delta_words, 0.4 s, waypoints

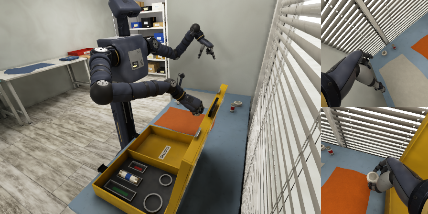R 167 453 756, 25 89 38, 84 0 -54, 23, tips 15 20 124, 14 71 126, 7 45 63, -10 42 56, -22 42 51. L 329 277 1234, 0 100 0, -84 0 54, 72, tips 15 12 123, 15 -106 124, 6 -44 75, -10 -40 66, -21 -39 60. Base. Camera 622, -3 48 88, 100 7 0

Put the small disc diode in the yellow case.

R left 72 up 7 near 133 cw 6 close 15t501517497i502484497m500500500r500500500l501499500 L right 0 tipaway 0 close 1t500500500i500500500m500501500r500500500l500500501
